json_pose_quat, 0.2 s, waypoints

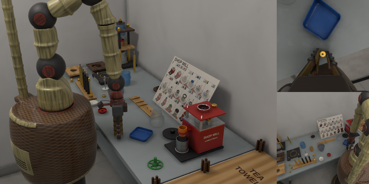R 238 -196 24, 0 0 -100, -65 -76 0, 23. Camera -686 -1222 907, 65 62 -43, 69 -73 -2
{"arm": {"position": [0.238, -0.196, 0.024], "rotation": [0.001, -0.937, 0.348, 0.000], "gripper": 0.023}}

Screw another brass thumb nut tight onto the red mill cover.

{"arm": {"position": [0.240, -0.202, 0.039], "rotation": [0.001, -0.942, 0.336, 0.001], "gripper": 0.017}}
